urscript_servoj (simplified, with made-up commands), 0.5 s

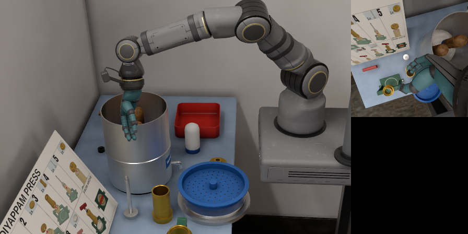R joints -36 36 -33 78 36 73 60, 512 204 1036, -29 73 -62, 36 -52 -78, 45, tips 13 11 104, 18 68 105, 3 68 105. Torso joints 582. Base. Camera 237 1311 1780, 12 -84 -53, -99 -11 -5
servoj([-0.6359, 0.6235, -0.5713, 1.3606, 0.6306, 1.2680, 1.0504])
rq_move(114)
set_thumb([0.013, 0.011, 0.104])
set_index([0.018, 0.068, 0.105])
set_middle([0.003, 0.068, 0.105])
set_torso([0.582])
set_base([0.000, 0.000, 0.0000])

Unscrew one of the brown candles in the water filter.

servoj([-0.6841, 0.6950, -0.8086, 1.2283, 0.5343, 1.4496, 1.8954])
set_base([0.000, 0.000, 0.0001])
